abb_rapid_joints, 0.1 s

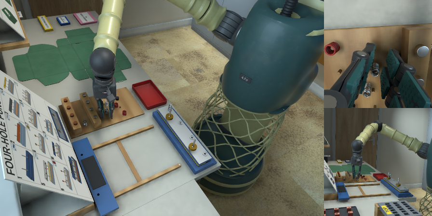R joints 127 44 43 103 -67 -67 -12, 750 -284 41, 0 0 -100, 82 -57 0, 20. Torso joints 442. Base. Camera 1132 301 756, -55 -45 -70, -70 71 11
MoveAbsJ [127.2,44.0,42.8,102.5,-67.1,-67.0,-12.2], vmax, fine, tool0;
g_MoveTo 20.3;
Set_torso [441.9];
Set_base [0.0,0.0,0.0];

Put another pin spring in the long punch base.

g_MoveTo 2.4;
Set_base [-0.1,0.1,0.0];
